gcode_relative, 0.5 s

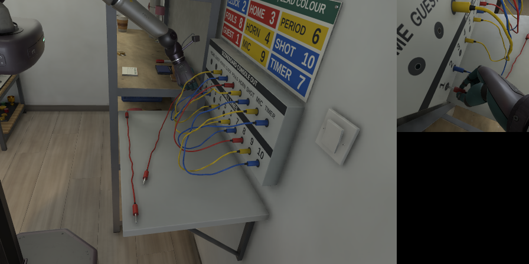R 690 295 150, 57 36 -74, 5 -91 -41, 2, tips 16 35 124, 16 59 126, 6 45 62, -10 43 55, -22 42 51. Base. Camera 350 -807 607, 28 81 -51, 96 -25 13

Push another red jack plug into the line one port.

G91 G1 X10.1 Y1.1 Z1.3 A0.0 B0.0 C0.0 S0.0
